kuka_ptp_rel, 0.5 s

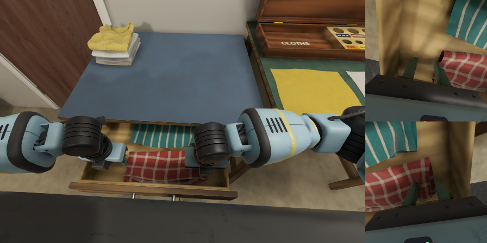R joints 100 23 -97 120 62 -88 98, 359 -52 717, 5 -1 -100, 2 -100 1, 42. L joints 88 58 -85 133 58 -85 76, 362 234 718, 6 2 -100, 1 -100 -2, 42. Torso joints 343. Base. Head 3 57. Camera 205 4 1229, 54 3 -84, 5 -100 0

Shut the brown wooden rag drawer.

R: PTP_REL {A1 1.40, A2 0.86, A3 1.63, A4 1.78, A5 2.14, A6 -1.50, A7 0.13}
L: PTP_REL {A1 1.60, A2 1.44, A3 1.46, A4 1.66, A5 2.67, A6 -1.34, A7 -0.44}
